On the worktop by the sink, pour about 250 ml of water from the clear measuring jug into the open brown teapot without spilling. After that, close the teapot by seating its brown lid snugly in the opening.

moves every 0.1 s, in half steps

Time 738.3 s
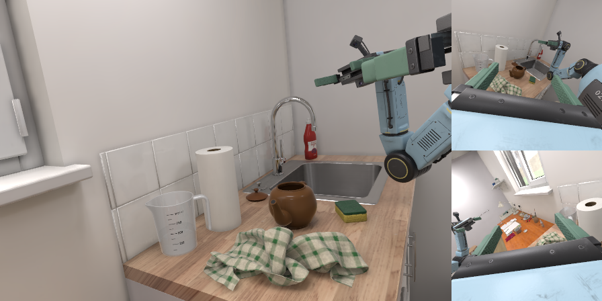C510 R568496442412507452455522586110e628566467 L551497329493507600599493508110e598552256

hold
R493504498
R484508495502500499500
R467516489504502495500
R448524483506504491491
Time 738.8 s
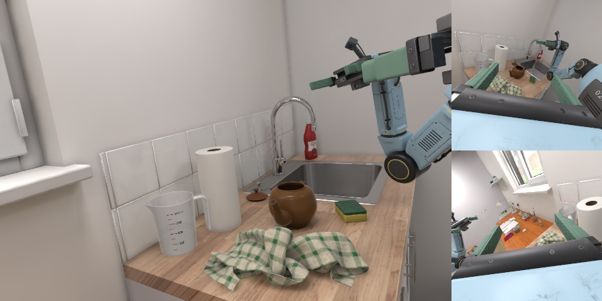C510 R563498440412510453456522587103e628566466 L551497329493507600599493508110e598552256

R429532477507504490500
R415540475509504489490
R411542476509506489500
R409544477511506487490
R407544478511506487500
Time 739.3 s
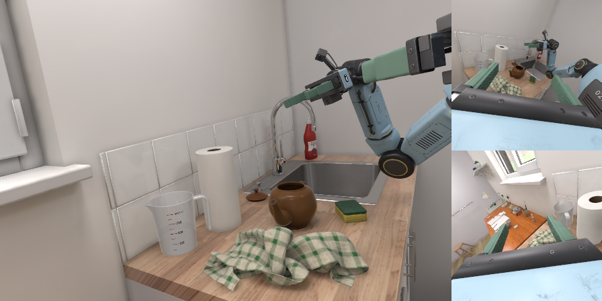C510 R542508434412523458462519590081e624562469 L551497329493507600599493508110e598552256

R407542481509506489490e457480502
R407542484509506489500e449482495
R408542486511506487490e447480492
R407542488511504487500
R407542491509504489490
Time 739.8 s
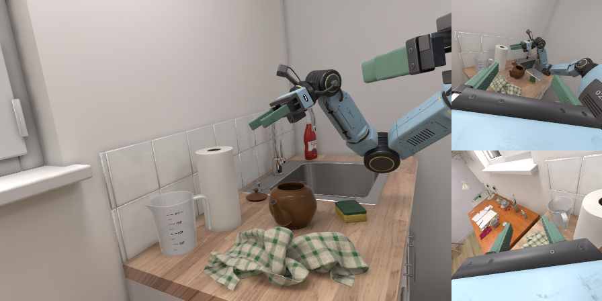C510 R514522430414538465468514594054e610556468 L551497329493507600599493508110e598551256

R406544494509506489500
R406544497509506489490
R406542500509506489500
R407542501509506489494
R408544503511506487500e440480455
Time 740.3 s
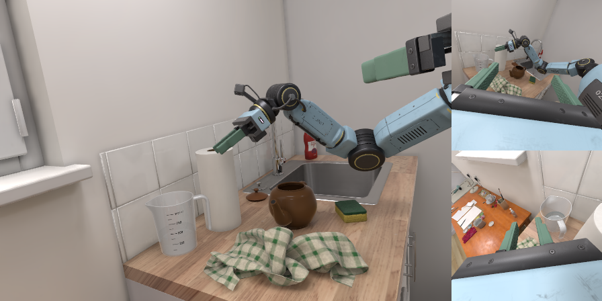C510 R488534429418550474475508596035e594550460 L551497329493507600599493508110e598552256

R408546506511504487500e439476450
R410550506509504489500
R413552509509506489500
R423554509509506489500
R436552507509504491497
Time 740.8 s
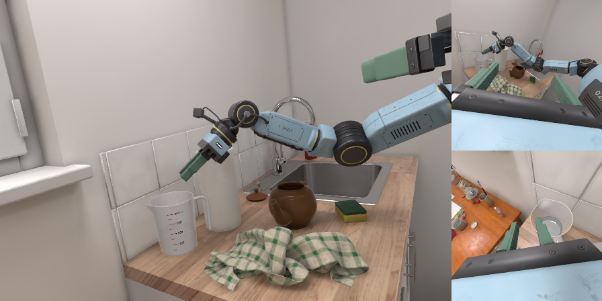C510 R466548431423562482479502598033e579541447 L551497329493507600599493508110e598552256

R455542506507504492497
R474528504504504495500
R487516502
hold
R497500500500500500500
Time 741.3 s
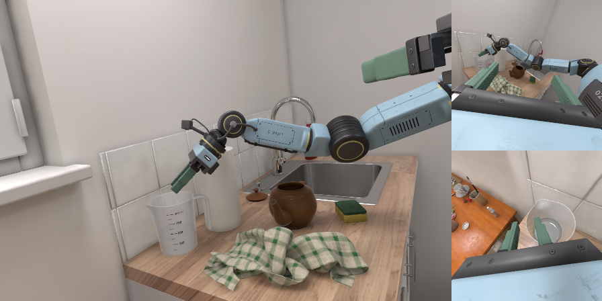C510 R460554432425564485481500598032e574537442 L551497329493507600599493508110e598552256

R499500498
hold
hold
R500502500
R496510498
R491520494
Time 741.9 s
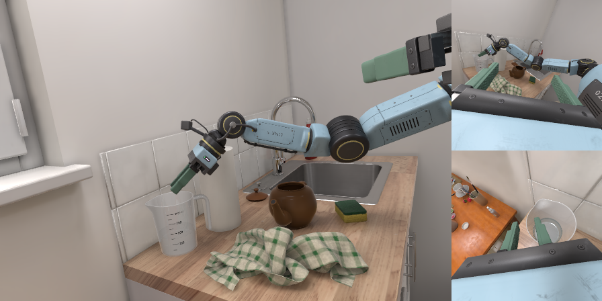C510 R460555432425564485481500598032e574537441 L551497329493507600599493508110e598552256

R486534491
R482548489
R483550490
R488542494
R493528498
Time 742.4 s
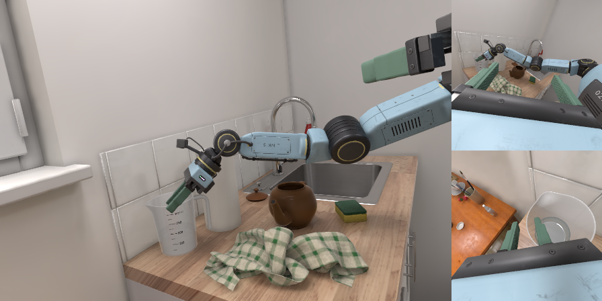C510 R456566430425564485481500598032e572536436 L551497329493507600599493508110e598552256

R497516500
R498506501
hold
hold
hold
R500500500500500500474
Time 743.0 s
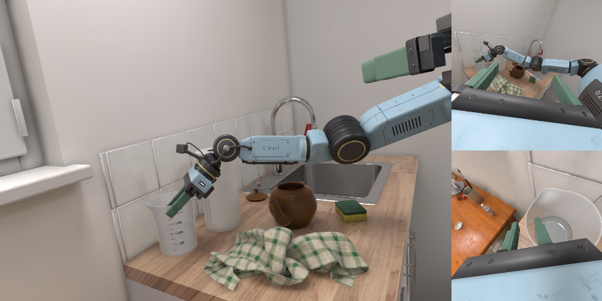C510 R455568430425564486481500598032e571536435 L551497329493507600599493508110e598552256

hold
hold
hold
hold
hold
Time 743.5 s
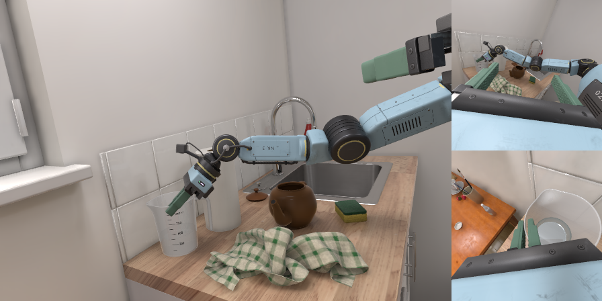C510 R455568430425564485481500598007e571536435 L551497329493507600599493508110e598552256

R499500498500502500497
R500500497500506500500
R500498497500512500500
R499498496500518500500
R501498494500524500500
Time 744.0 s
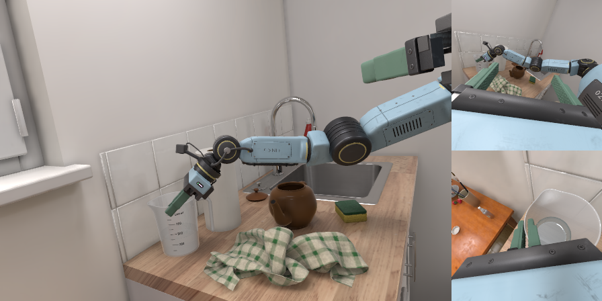C510 R455568429424565492490500599007e571537434 L551497329493507600599493508110e598552256

R501498494500530500500e501504494
R501498494498534501500
R501498494498534501500e493492488
R501498494498532501500
R500498497498528501500
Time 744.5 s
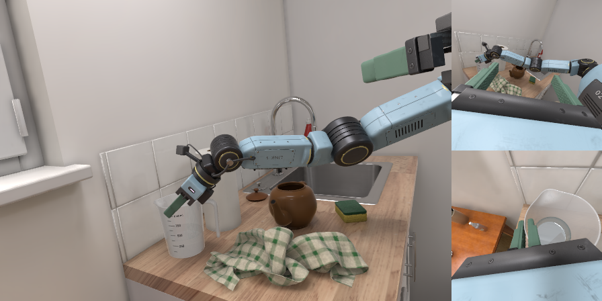C510 R455568428425565515519499598007e570536430 L551497329493507600599493508110e598552256

R502498496498522501500
R502498499498514501500
R501498502498508501500
hold
R500500500
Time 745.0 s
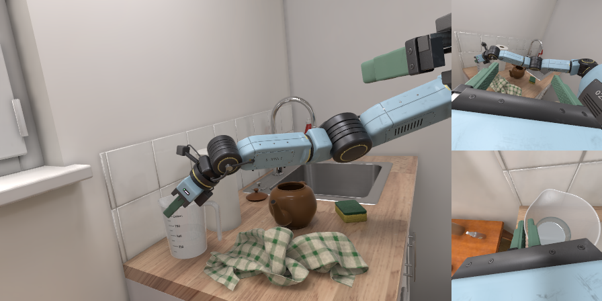C510 R455568427427564524531500595007e569534429 L551497329493507600599493508110e598552256

hold
hold
R500500500500500500526
hold
hold
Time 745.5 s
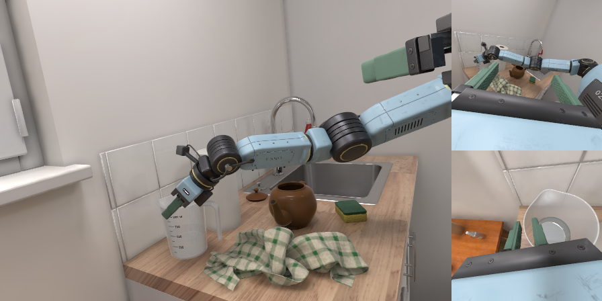C510 R455568427427564524531500595030e569533428 L551497329493507600599493508110e598552256

hold
hold
hold
R502488499
R506472498e501490522
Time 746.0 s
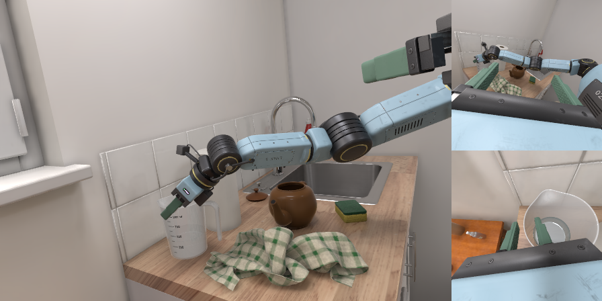C510 R456567427427564524531500595033e569533429 L551497329493507600599493508110e598552256

R513450498e504482539
R524436500500500500503e506476552
R542434499e516474570
R562442500500498500507e525472586
R583466502e539488591
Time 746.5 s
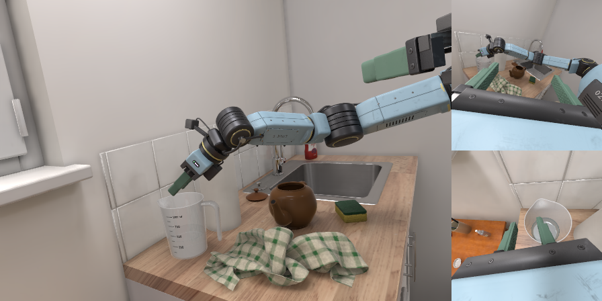C510 R465552427427564524530500595040e572527446 L551497329493507600599493508110e598552256

R595488505499498498505
R598514505499496498500
R594532506500496500504
R582552507
R564564510
